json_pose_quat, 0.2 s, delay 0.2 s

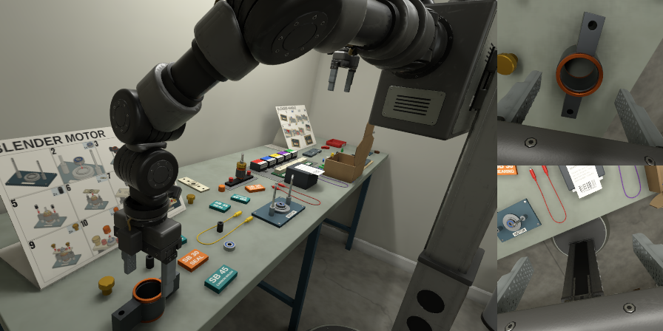R 375 -94 429, 0 0 -100, 0 -100 0, 110. L 229 708 84, 0 0 -100, -95 -30 0, 82. Base. Camera -152 878 447, 66 -68 -32, -68 -72 11
{"right": {"position": [0.375, -0.094, 0.429], "rotation": [0.000, 1.000, 0.000, 0.000], "gripper": 0.110}, "left": {"position": [0.229, 0.708, 0.084], "rotation": [0.002, 0.807, -0.591, 0.000], "gripper": 0.082}, "base": [0.000, 0.000, 0.000]}

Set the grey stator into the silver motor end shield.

{"right": {"position": [0.376, -0.094, 0.429]}, "left": {"position": [0.232, 0.705, 0.040]}, "base": [0.000, 0.000, -0.001]}
